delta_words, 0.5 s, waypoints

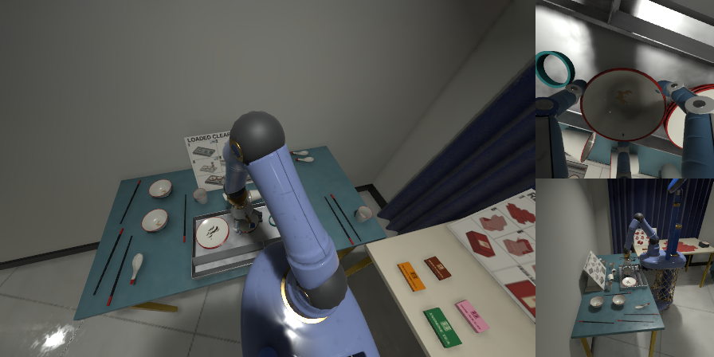R -97 745 354, 7 100 -1, -100 6 -3, 102, tips 0 -64 147, 50 25 147, -51 26 147. Base. Camera 1600, 0 78 63, 100 0 0

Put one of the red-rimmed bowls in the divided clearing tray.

R down 17 away 1 tipaway 1 close 15t500505501i496496500m503495500 B500500500
